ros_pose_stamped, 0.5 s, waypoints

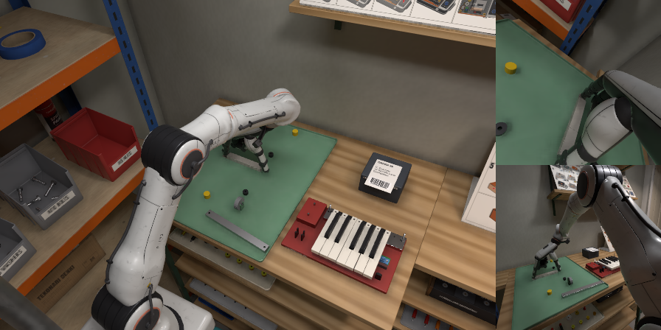R 665 54 906, 0 2 -100, 8 100 2, 99, tips 21 -15 175, 21 148 176, 9 62 105, -14 57 94, -30 56 85. Base. Camera -86 -450 1801, 58 38 -71, 47 -88 -9
pose: {position: {x: 0.6645, y: 0.0536, z: 0.9062}, orientation: {x: 0.038, y: 0.999, z: 0.011, w: 0.002}}
gripper: {position: 0.0987}
thumb: {thumb_x: 0.0208, thumb_y: -0.0150, thumb_z: 0.1750}
index: {index_x: 0.0211, index_y: 0.1479, index_z: 0.1763}
middle: {middle_x: 0.0090, middle_y: 0.0621, middle_z: 0.1052}
ring: {ring_x: -0.0141, ring_y: 0.0570, ring_z: 0.0938}
little: {little_x: -0.0300, little_y: 0.0555, little_z: 0.0846}
base: {forward: 0.0000, left: 0.0000, turn_left: 0.000}

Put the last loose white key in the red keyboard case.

pose: {position: {x: 0.6644, y: 0.0533, z: 0.9065}, orientation: {x: 0.038, y: 0.999, z: 0.011, w: 0.002}}
gripper: {position: 0.0785}
thumb: {thumb_x: 0.0208, thumb_y: -0.0060, thumb_z: 0.1775}
index: {index_x: 0.0211, index_y: 0.1393, index_z: 0.1781}
middle: {middle_x: 0.0090, middle_y: 0.0622, middle_z: 0.1052}
ring: {ring_x: -0.0138, ring_y: 0.0572, ring_z: 0.0940}
little: {little_x: -0.0300, little_y: 0.0550, little_z: 0.0841}
base: {forward: -0.0001, left: -0.0001, turn_left: 0.000}
